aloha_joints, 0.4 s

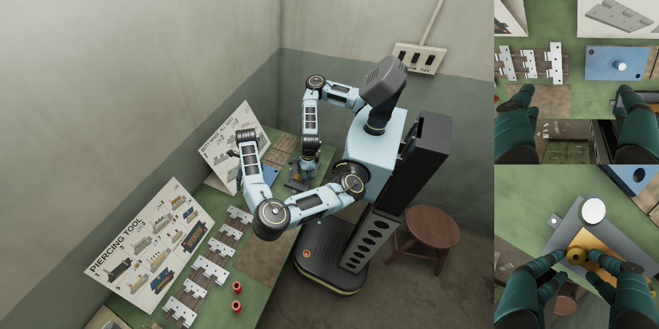R joints 93 14 -105 126 -96 76 -15, 259 10 72, 0 0 -100, 61 -79 -1, 32, tips 19 -24 131, 19 24 131, -19 21 130, -19 -21 130. L joints 112 61 -100 115 -77 94 -37, 424 237 221, 0 0 -100, 0 -100 0, 112, tips 19 66 131, 19 -66 131, -19 -66 131, -19 66 131. Torso joints 651. Base. Camera 84 742 1002, 37 -54 -75, -87 -49 -8
[1.949, 1.063, -1.737, 2.000, -1.337, 1.645, -0.640, 1.00, 0.019, 0.066, 0.131, 0.019, -0.066, 0.131, -0.019, -0.066, 0.131, -0.019, 0.066, 0.131, 1.623, 0.245, -1.835, 2.197, -1.678, 1.331, -0.265, 0.29, 0.019, -0.024, 0.131, 0.019, 0.024, 0.131, -0.019, 0.021, 0.130, -0.019, -0.021, 0.130, 0.651, 0.000, 0.000, 0.000]

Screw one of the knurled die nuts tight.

[1.949, 1.063, -1.737, 2.000, -1.337, 1.646, -0.640, 1.00, 0.019, 0.066, 0.131, 0.019, -0.066, 0.131, -0.019, -0.066, 0.131, -0.019, 0.066, 0.131, 1.654, 0.277, -1.856, 2.186, -1.659, 1.308, -1.207, 0.11, 0.019, -0.012, 0.131, 0.019, 0.011, 0.131, -0.019, 0.012, 0.131, -0.019, -0.011, 0.131, 0.651, 0.000, 0.000, 0.000]
